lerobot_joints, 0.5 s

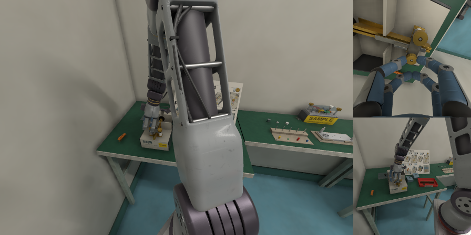R joints 32 25 120 29 37 165, 725 -192 926, 19 22 -96, -75 66 1, 18, tips 18 -18 147, 18 17 145, -18 6 142, -18 -7 143. Torso joints 403. Base. Head -50 37. Camera 270 123 1388, 51 -62 -60, -77 -64 0
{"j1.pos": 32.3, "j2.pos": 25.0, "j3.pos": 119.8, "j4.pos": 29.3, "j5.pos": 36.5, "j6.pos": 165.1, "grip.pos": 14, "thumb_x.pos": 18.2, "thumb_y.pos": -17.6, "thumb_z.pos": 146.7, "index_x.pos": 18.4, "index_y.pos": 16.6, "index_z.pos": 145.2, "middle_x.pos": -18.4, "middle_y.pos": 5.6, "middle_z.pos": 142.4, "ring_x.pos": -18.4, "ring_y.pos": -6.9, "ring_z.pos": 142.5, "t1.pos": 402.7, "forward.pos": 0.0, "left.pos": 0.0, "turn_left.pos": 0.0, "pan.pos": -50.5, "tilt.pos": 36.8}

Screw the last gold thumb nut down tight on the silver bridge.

{"j1.pos": 32.2, "j2.pos": 24.5, "j3.pos": 120.6, "j4.pos": 30.2, "j5.pos": 34.8, "j6.pos": 168.9, "grip.pos": 15, "thumb_x.pos": 17.7, "thumb_y.pos": -18.3, "thumb_z.pos": 146.5, "index_x.pos": 18.4, "index_y.pos": 17.9, "index_z.pos": 145.6, "middle_x.pos": -18.4, "middle_y.pos": 6.7, "middle_z.pos": 142.4, "ring_x.pos": -18.4, "ring_y.pos": -8.0, "ring_z.pos": 142.6, "t1.pos": 402.7, "forward.pos": -0.1, "left.pos": 0.1, "turn_left.pos": 0.0, "pan.pos": -50.4, "tilt.pos": 36.8}
